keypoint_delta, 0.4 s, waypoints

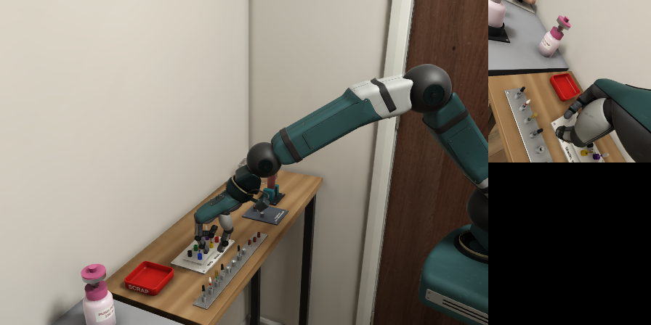R -72 584 899, 0 100 0, -100 0 -3, 8, tips 15 31 124, 16 63 125, 6 44 74. Camera 661, 0 39 92, 100 0 0

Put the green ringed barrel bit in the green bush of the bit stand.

R510505455500500500500500500t500501500i500500500m500500500
